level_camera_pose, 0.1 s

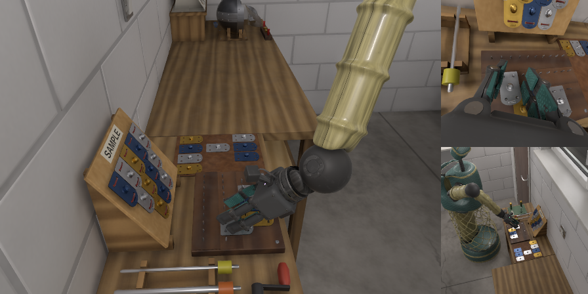R 18 512 495, -67 71 24, 33 0 94, 40. Base. Camera 571, -1 57 82, 100 2 0
R505628374433571524533500594040 B500500500

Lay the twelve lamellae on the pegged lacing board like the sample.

R503623376433571524533500594040
